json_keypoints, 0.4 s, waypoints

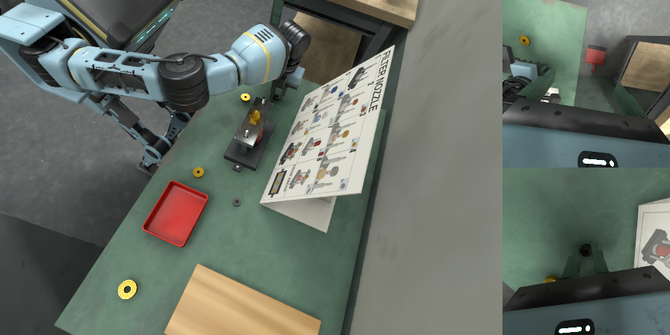R 565 74 14, 0 0 -100, 100 5 0, 21. L 487 221 197, 0 0 -100, 0 100 0, 110. Base. Camera 674 -513 650, -10 43 -90, 90 43 10
{"right": {"points": [565.0, 73.9, 133.6, 544.8, 72.9, 13.5, 585.6, 74.9, 13.6]}, "left": {"points": [487.1, 220.9, 316.7, 487.1, 285.9, 196.7, 487.3, 155.9, 196.7]}, "base": [0.0, 0.0, 0.000]}

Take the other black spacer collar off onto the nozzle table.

{"right": {"points": [564.9, 73.7, 133.6, 537.8, 72.5, 13.5, 592.6, 75.2, 13.7]}}
